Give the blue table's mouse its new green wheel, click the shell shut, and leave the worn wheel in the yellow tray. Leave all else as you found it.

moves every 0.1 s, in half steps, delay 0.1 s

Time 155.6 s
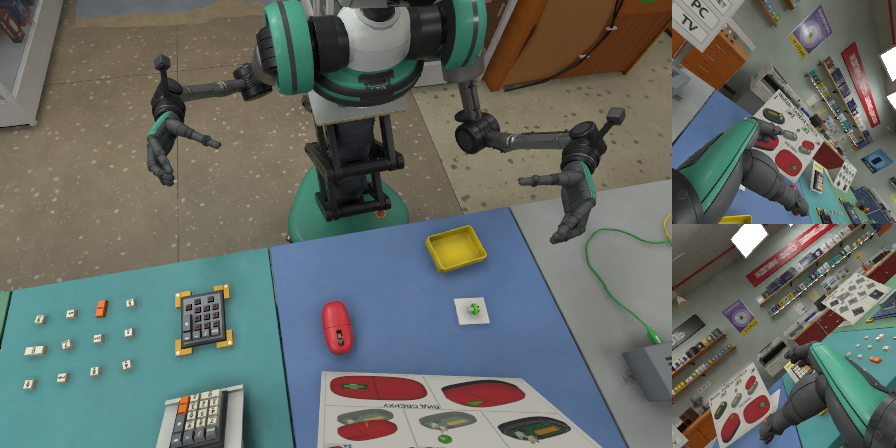C561 R435647367581506441444477421096t515488623i521606624m504606625r487607622l472604602e446695477 L603643341407504464464500593096t515512623i521394624m504394625r487393622l472396602e611700436

hold
R500494502e504504492 L500492502e506492504
R498478502e511502481 L500476502e515476511
R498460504498500500500e513492473 L498458504498500500500e519454519
R498448504e509480473 L500444504e519440519
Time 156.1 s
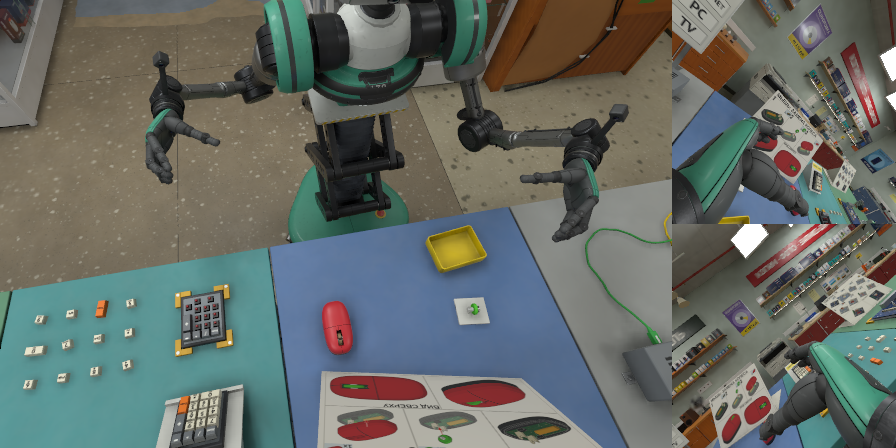C561 R435643367581506441444476421096t515488623i521606624m504606625r487607622l472604602e448695474 L603638341407504464464500593096t515512623i521394624m504394625r487393622l472396602e613695438

R500442502e501472476 L500440502e519436515
R500448500e499468482 L500448500e515440513
R500456498e503466488 L500460498e509446516
R500462498e505466490 L500466498e505448516
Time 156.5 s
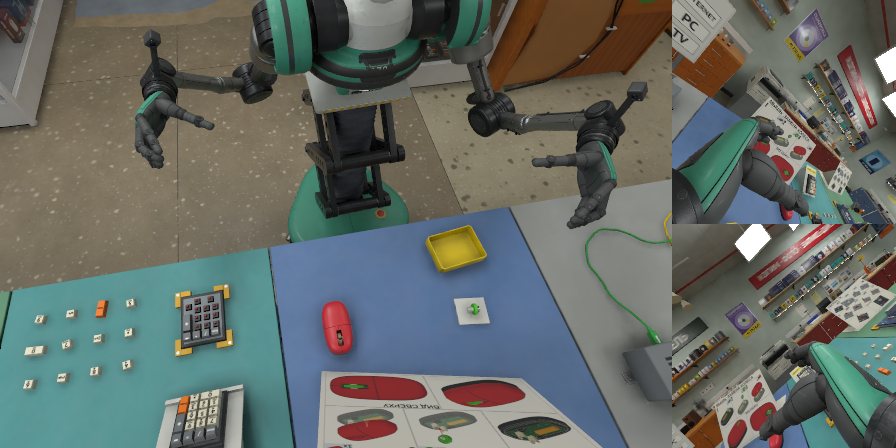C561 R435633367581506441444476421096t515488623i521606624m504606625r487607622l472604602e448690471 L603628341407504464464501593096t515512623i521394624m504394625r487393622l472396602e616686440

R500462498e507466490 L502466498e505448516
R500474498e514470491 L500478498e505454518
R500490498502500500500e514486493 L500494498502500500500
hold
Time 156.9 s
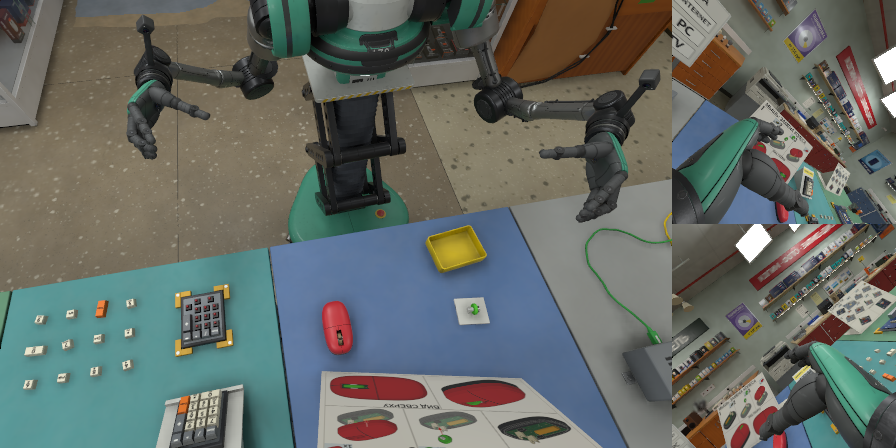C561 R435627367581506441444476421096t515488623i521606624m504606625r487607622l472604602e450683468 L603622341407504464464500593096t515512623i521394624m504394625r487393622l472396602e617674444

hold
hold
hold
hold
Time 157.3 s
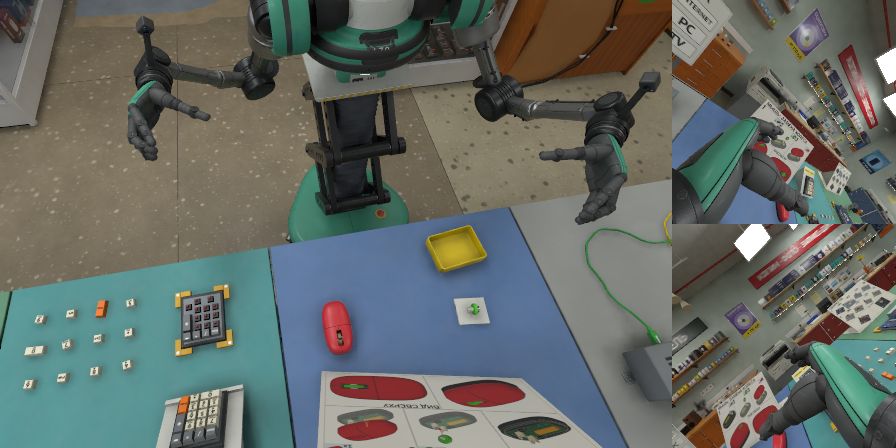C561 R435628366581506441444477420096t515488623i521606624m504606625r487607622l472604602e450683468 L603623340407504464464500593096t515512623i521394624m504394625r487393622l472396602e617674444

R500498502 B501499494
B505496482
B510491465
B514487450
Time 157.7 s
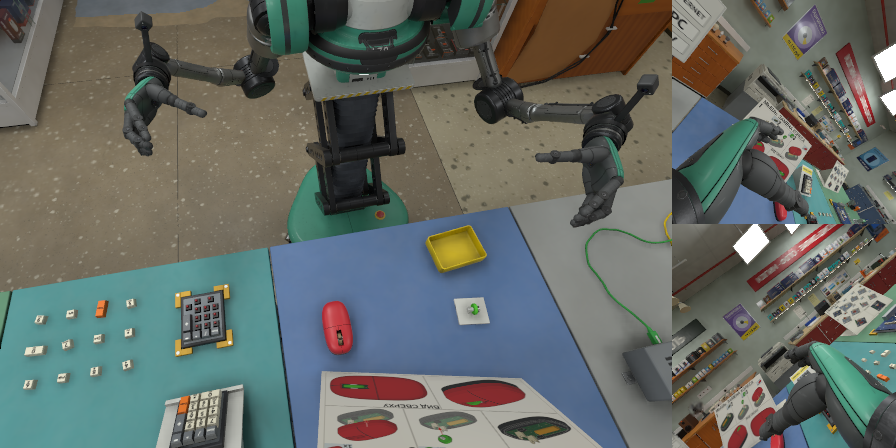C561 R432627369579506439442476422096t515488623i521606624m504606625r487607622l472604602e450683469 L599623338406504467467500595096t515512623i521394624m504394625r487393622l472396602e616674441

B517484437
B519483430
B520482427
B519482429
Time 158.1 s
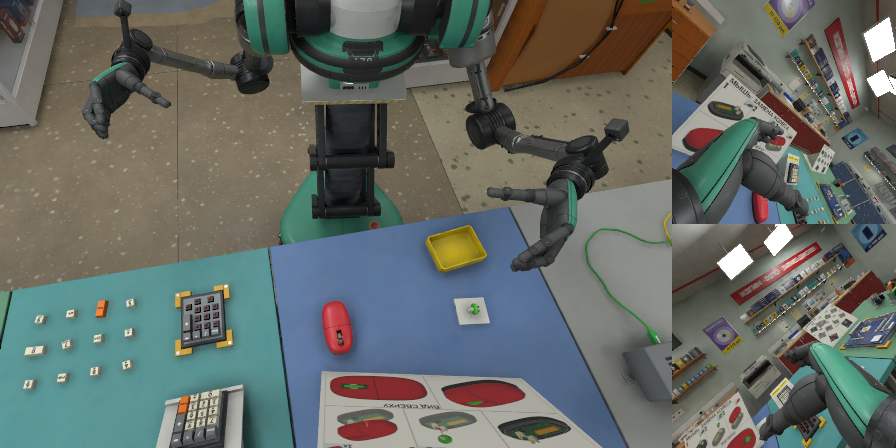C561 R411628378567506426429477434096t515488623i521606624m504606625r487607622l472604602e447683473 L569623317401504485485500599096t515512623i521394624m504394625r487393622l472396602e606674419

B518484435
B515487446
B511491461
B506495479
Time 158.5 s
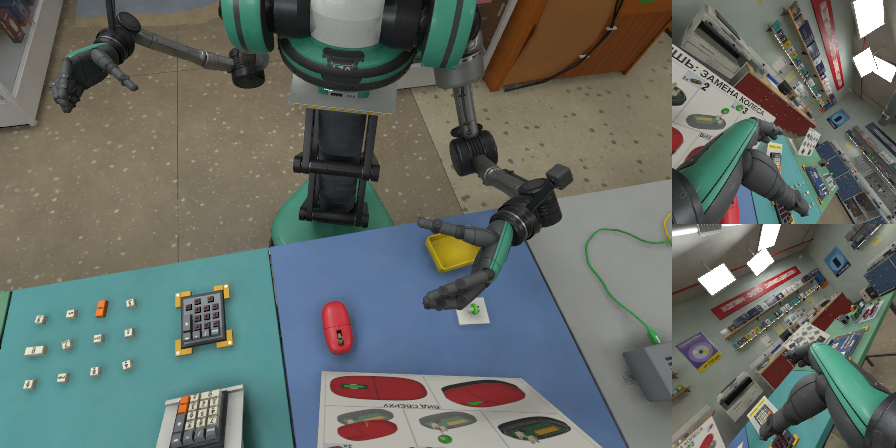C561 R392628390553506416418477447096t515488623i521606624m504606625r487607622l472604602e444683479 L538623304400504502502500600096t515512623i521394624m504394625r487393622l472396602e592674397

hold
hold
hold
hold
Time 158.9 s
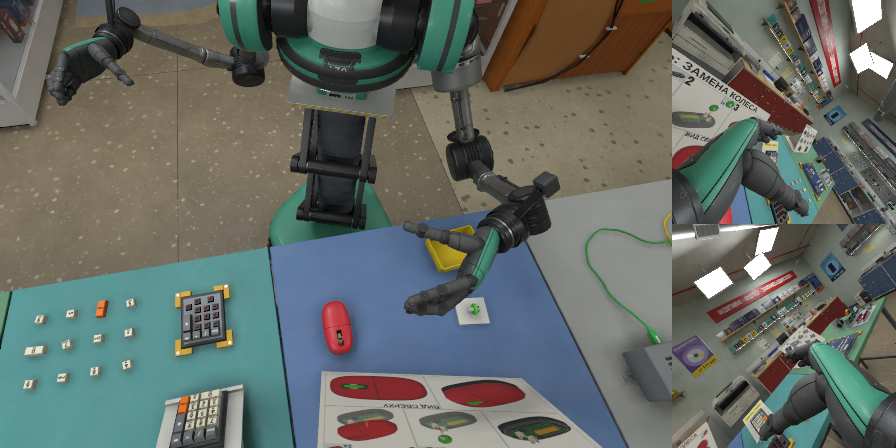C561 R391627393551506414417477449096t515488623i521606624m504606625r487607622l472604602e444683480 L535623303400504504504500600096t515512623i521394624m504394625r487393622l472396602e588674392

hold
hold
hold
hold
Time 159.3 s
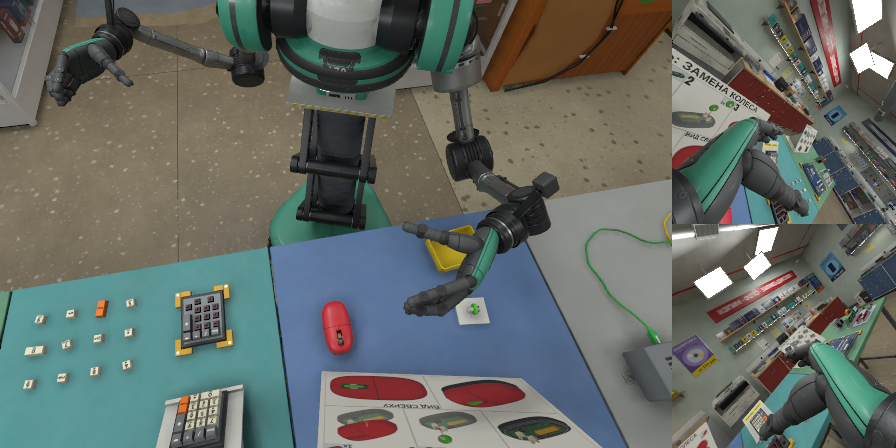C561 R390627392551506414417477449096t515488623i521606624m504606625r487607622l472604602e444683480 L535623303400504504504500600096t515512623i521394624m504394625r487393622l472396602e588674392

hold
Ri501500500r500489501l500498501
Ri502500500m501500500r500458494l502476507
Ri502500500m502500500r502437467l506446496
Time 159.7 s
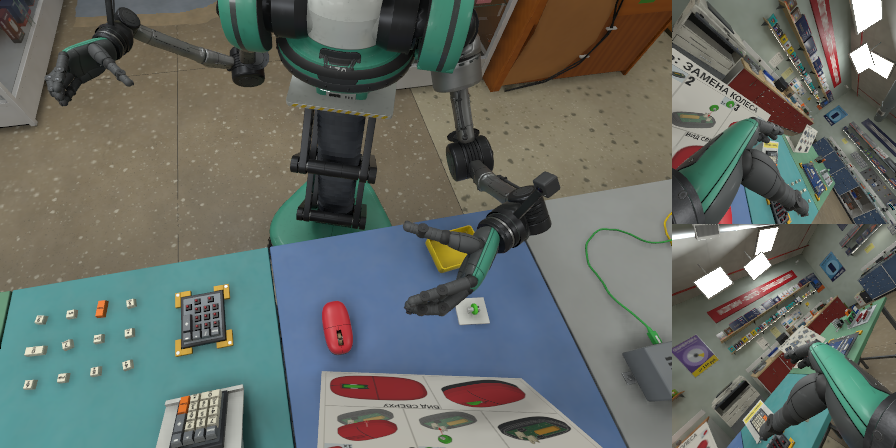C561 R391627392551506414417477449096t515488623i522605624m504606625r487598622l472602604e444683480 L535623303400504504504500600096t515512623i521394624m504394625r487393622l472396602e588674392

Rm502500500r503451448l507440468
Rl505463455
Rl501490466
Rl500500486
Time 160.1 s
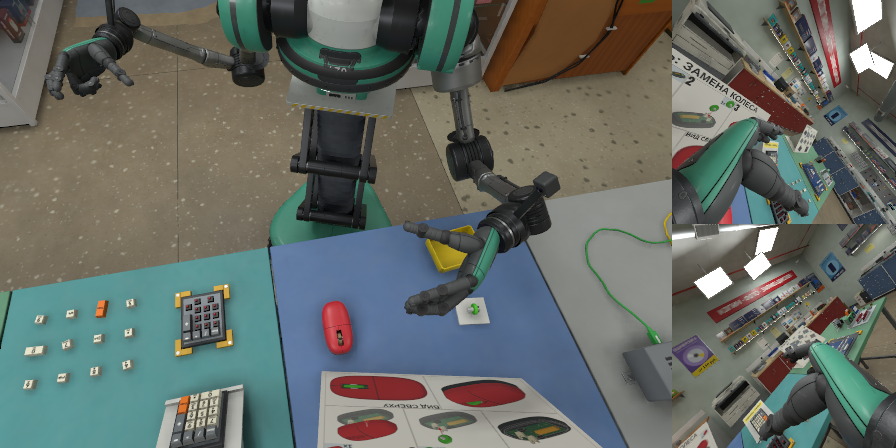C561 R391627393551506414417477449096t515488623i523606624m506606625r490540571l479538566e444683480 L535623303400504504504500600096t515512623i521394624m504394625r487393622l472396602e588674392

Ri500498501r500501495l500501494 Lr500501500
R500500494t500506501i500492501m500494500 L498500500498502498500t500494501i500506501m500506500r500506500l500504502
R497500484500500498500t500511501m500489500r500500497 L496498498496504494500t500489501i500511501m500511500r500511500l500508504
R494500462500500494500t500508501m500495500 L492498494489510489500t500489503i500506502m500505500r500507500l500505503
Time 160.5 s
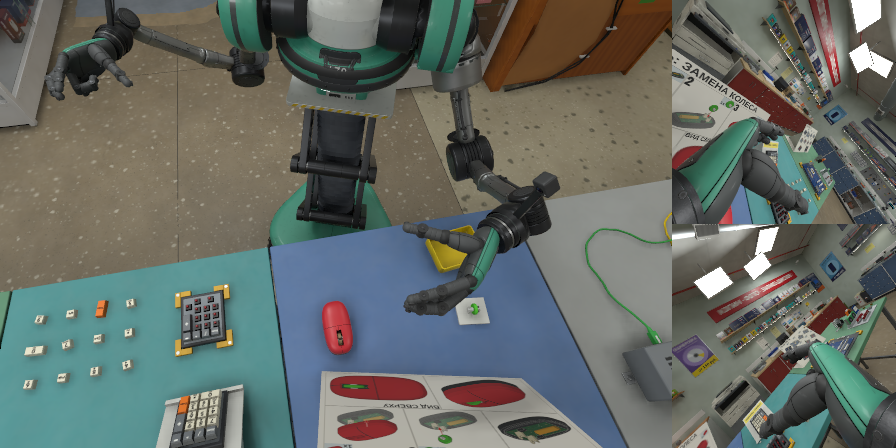C561 R390628391551506414417477449090t515494624i523598626m506600625r490540566l479539560e443683480 L534623303400506505505501600090t515506624i521401626m504400625r488400622l472400604e588674392

R493502438501498490500t500505500i501497500m500495500 L487498491483518481500t500498500i500501500m500501500r500501500l500497499
R501504416503496488500t500504501m500498500 L481504487476524473500t500499500i500501500m499500500r500502500l500499500
R518506397505496486500t500510501i500495501m500495500r500501498l500501498 L475506485470530468500t500488500i500507500m500505500l500503502
R540510390507494486500t500502500i500499500m500499500r499500500l501500500 L471514484468534464500t501474500i500511500m500509500l500504502
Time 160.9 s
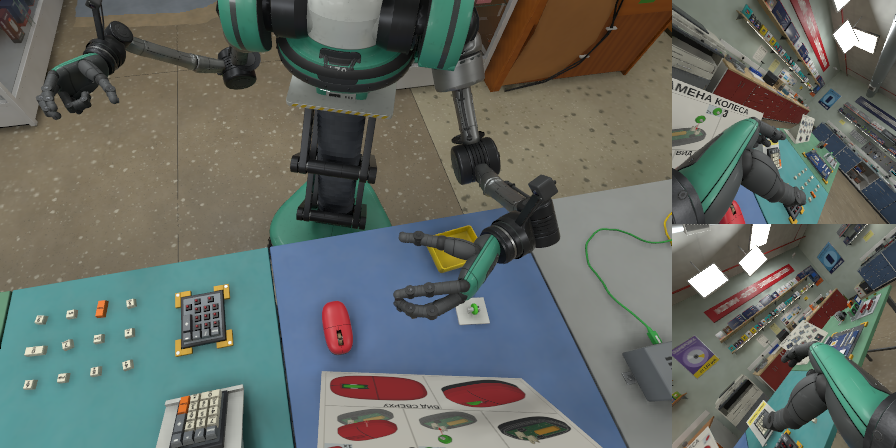C561 R391628375554504416417485446078t515502625i524594626m506595625r490540566l479539559e435683476 L531624301405524518522514596079t515499625i521407628m504403625r488404622l472401605e588667384

R558512391507490488500t500497500 L471522486466534462500t500502499i500495498m500502500
R575516400509488489500t500495499r500500501l500500501 L471532486466534462500t500510499i500493498m500499500
R585518409511490489500 L469540488466536460500t499515499i500494498
R594520419511490489500 L469550488464536460500
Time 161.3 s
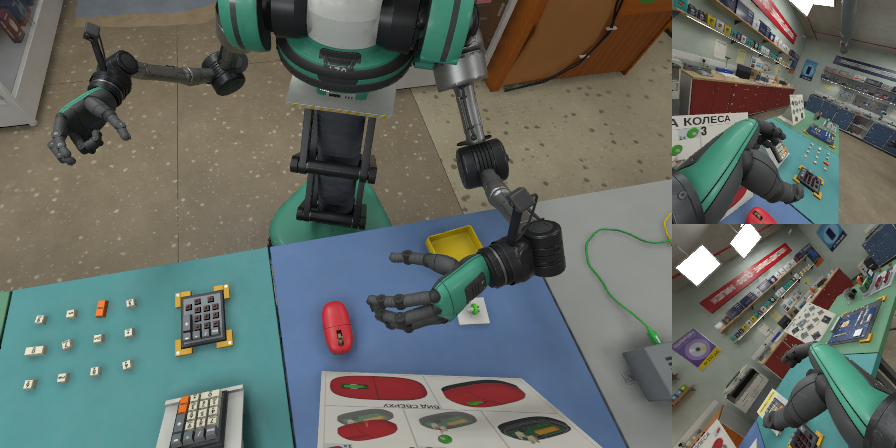C561 R403631357560504420420494440080t515500625i524595626m506595625r490540566l479539560e428682471 L526630299419550530547525585077t515497625i521405626m504406625r488404622l472404606e587659376

R598520424511490489500t500499500 L469562488464534462500
R602524432513490489500e513516443 L467574488464534462500
R607526438515490489500 L467584490464534460500
R609530444517492489500 L467594492464536460500
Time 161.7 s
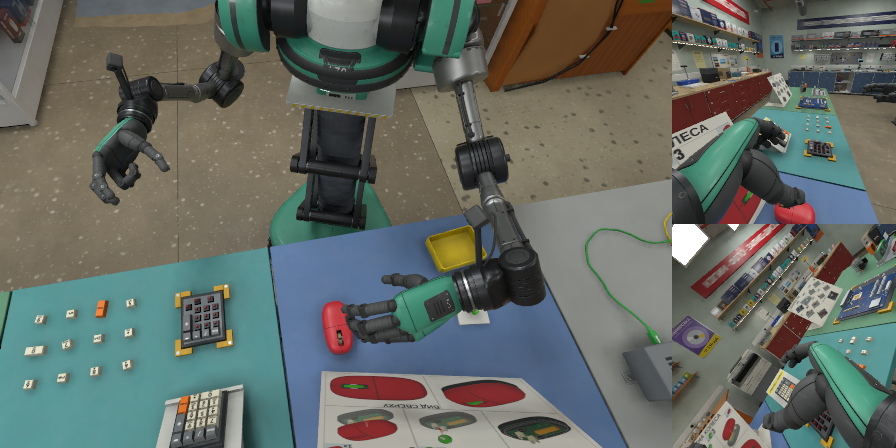C561 R423636342566506425425505434081t515499624i524595626m506595625r490540566l478539560e428684461 L521645296444576531573527563081t515501625i521405625m504405625r488404622l472404606e582650369

R611530450517494489500 L469604492466534462500
R612534454519496489500 L469612492466534464500
R612538458522496491500e537510452 L471618492468532464500
R612542462526500491500e526506457 L474614493470530468500
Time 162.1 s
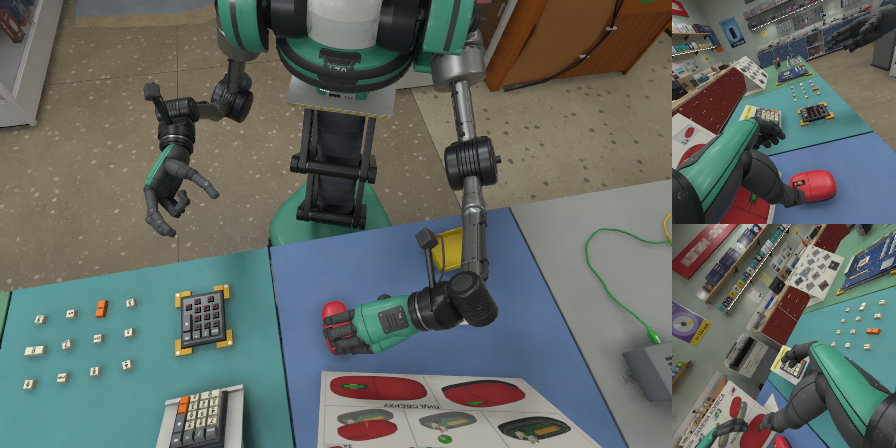C561 R449644331570511429429521433081t515498624i524595626m506595625r490540566l478539560e438689447 L515670293477595520593516534081t515501625i521405625m504405625r488404622l472404606e573648366

R610546464526502493500e514500457 L476606495472526471500
R608552466526508497500e507498454 L480588497479520479500
R608558468528512500500e505494450 L486566497483514485500
R604564470528516504500e503490440 L494540498489508491500
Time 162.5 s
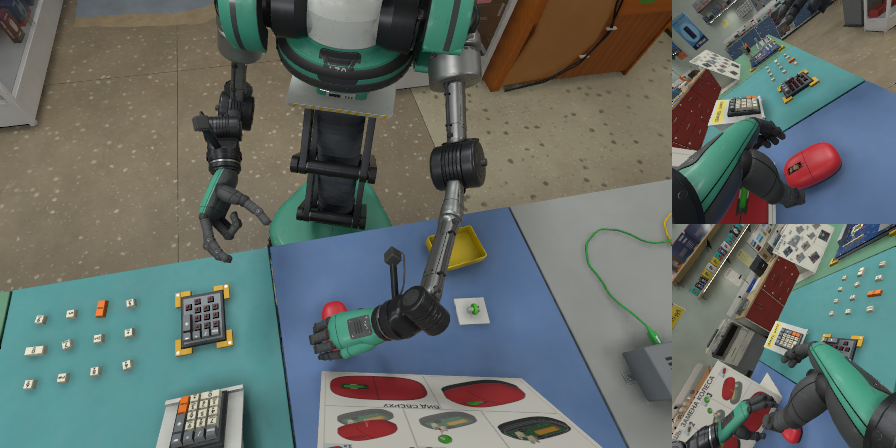C561 R471656323566522429426535442081t515499624i524595626m506595625r490540566l478539560e440688438 L512689292495600507598504518081t515501625i521405625m504405625r488404622l472404606e568649367

R603568470527520509500e508486431 L498518498
R599576472525524517500e508480419 L500508500
R597580473521528525500e517472409 L498500500500500500500
R591584473518530535500e547472415
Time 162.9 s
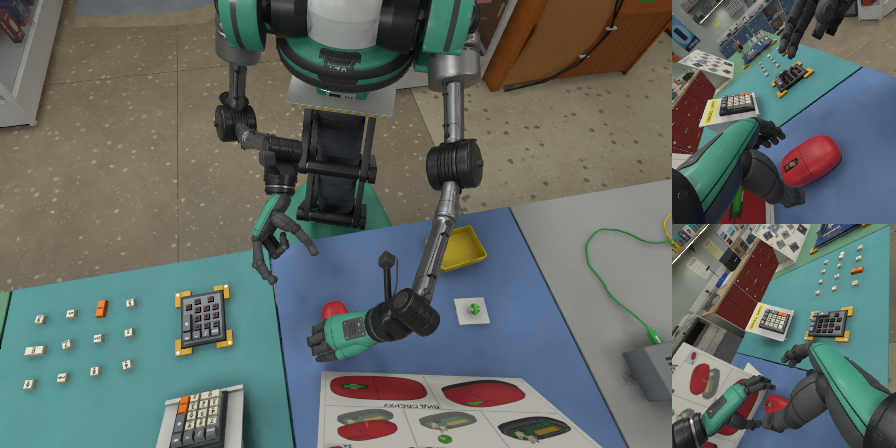C561 R491672318550541424414534462081t515499624i524595626m506595625r490540566l478539560e442684422 L512692292497600505599502517081t515501625i521405625m504405625r488404622l472404606e568650367

R587582477516530543500e584476429
R577572486517524545500e593476443
R564556492518516541500e571468444
R544540494516510531500e545466451
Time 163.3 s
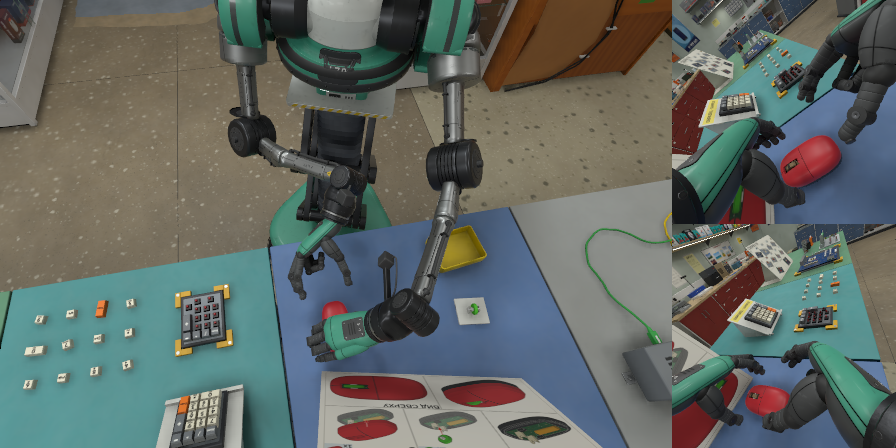C561 R503686314524558422403511479081t515499624i524595626m506595625r490540566l478539560e455681412 L512692292497600505599502517081t515501625i521405625m504405625r488404622l472404606e567650367

R526526497511506519500e528472464
R514514499507504510500e515484481
hold
hold
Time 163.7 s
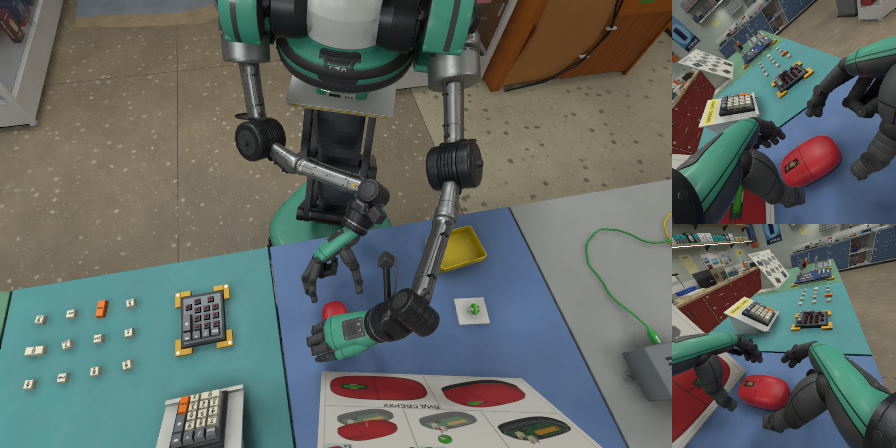C561 R508690313512565425401500484081t515499624i524595626m506595625r490540566l478539560e462675404 L511692292497600505599502517081t515501625i521405625m504405625r488404622l472404606e567650367

R500500500
hold
L500500500
R500500496 L502500500500498500500
R499500490500498500500e493490486 L502502500
R501500478e488480473 L504508500500496500500
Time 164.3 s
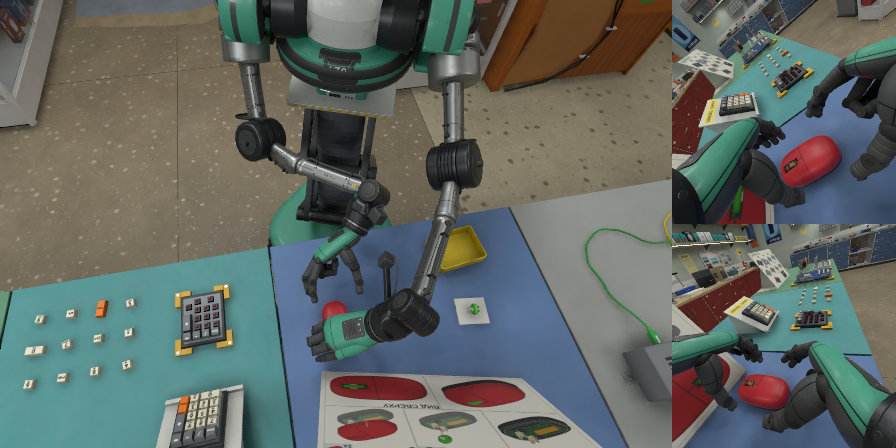C561 R508691313513566426401500484081t515499624i524595626m506595625r490540566l478539560e462674404 L512692292497600505598502517081t515501625i521405625m504405625r488404622l472404606e568650367

R500502470500498500500e488472467 L502514500
R500506466500498500500e492470468 L500522500
R500510466e494472472 L500526500
R501520474502498500500e495476476 L500534502
